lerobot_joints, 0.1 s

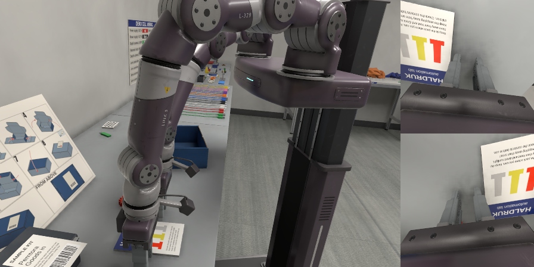R joints -47 94 -2 53 2 34 59, 399 183 21, -1 2 -100, 22 98 1, 26. L joints 24 81 5 82 5 13 -41, 435 349 20, -1 -3 -100, 21 98 -3, 26. Torso joints 877. Base. Camera 411 798 478, -16 -92 -36, -99 15 6
{"right_j1.pos": -47.3, "right_j2.pos": 93.9, "right_j3.pos": -1.9, "right_j4.pos": 53.3, "right_j5.pos": 1.5, "right_j6.pos": 34.1, "right_j7.pos": 58.7, "right_grip.pos": 27, "left_j1.pos": 23.7, "left_j2.pos": 80.7, "left_j3.pos": 5.3, "left_j4.pos": 81.7, "left_j5.pos": 5.4, "left_j6.pos": 13.5, "left_j7.pos": -41.1, "left_grip.pos": 28, "t1.pos": 876.6, "forward.pos": 0.0, "left.pos": 0.0, "turn_left.pos": 0.0}

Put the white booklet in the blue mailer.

{"right_j1.pos": -47.4, "right_j2.pos": 96.3, "right_j3.pos": -2.3, "right_j4.pos": 50.8, "right_j5.pos": 1.6, "right_j6.pos": 34.2, "right_j7.pos": 58.8, "right_grip.pos": 27, "left_j1.pos": 23.6, "left_j2.pos": 82.5, "left_j3.pos": 5.3, "left_j4.pos": 79.9, "left_j5.pos": 5.5, "left_j6.pos": 13.0, "left_j7.pos": -41.2, "left_grip.pos": 28, "t1.pos": 876.8, "forward.pos": 0.0, "left.pos": 0.1, "turn_left.pos": 0.0}
